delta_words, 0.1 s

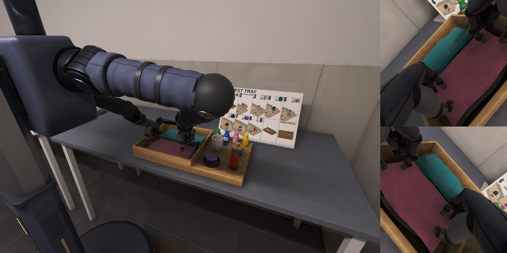R -43 462 738, -5 100 2, 8 -1 100, 12, tips 15 27 124, 16 65 125, 6 44 73, -10 40 65, -21 39 58. L -192 461 804, 4 100 -3, -70 1 -72, 14, tips 15 -25 124, 16 -66 125, 6 -44 73, -10 -40 65, -21 -39 59. Base. Camera 534, -1 43 90, 100 2 0

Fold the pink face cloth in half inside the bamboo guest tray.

R right 1 down 14 away 1 tipaway 0 open 5t499497500i500504500m500500502r500500502l500500501 L right 1 down 14 away 2 tipaway 0 open 2t499501501i499497501m500500500r500500501l500500500 B500500500
